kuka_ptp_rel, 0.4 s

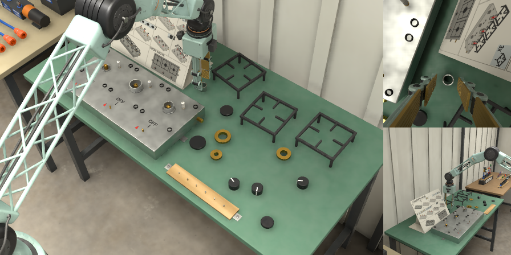R joints -8 59 69 0 53 83, 995 137 61, -1 0 -100, 97 26 -1, 56. Torso joints 147. Camera 22 -810 1435, 43 46 -78, 67 -74 -6

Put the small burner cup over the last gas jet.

PTP_REL {A1 -0.04, A2 0.81, A3 -0.17, A4 -0.13, A5 -0.84, A6 0.12}
GRIP(45.5)
